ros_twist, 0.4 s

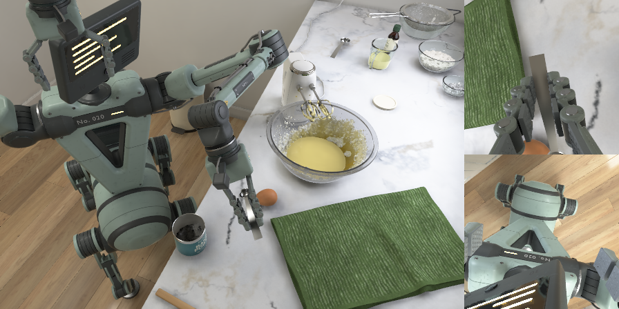R 280 -6 304, 0 0 -100, 0 -100 0, 116. L 608 245 96, 48 18 -86, -18 -94 -29, 15. Camera 960 48 720, -63 27 -73, 39 92 0

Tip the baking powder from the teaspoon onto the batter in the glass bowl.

right_twist: {linear: {x: 0.001, y: 0.000, z: -0.001}, angular: {x: 0.00, y: 0.00, z: 0.00}}
right_gripper: {position: 0.116}
left_twist: {linear: {x: 0.025, y: -0.066, z: -0.137}, angular: {x: -0.59, y: 0.37, z: -0.06}}
left_gripper: {position: 0.000}
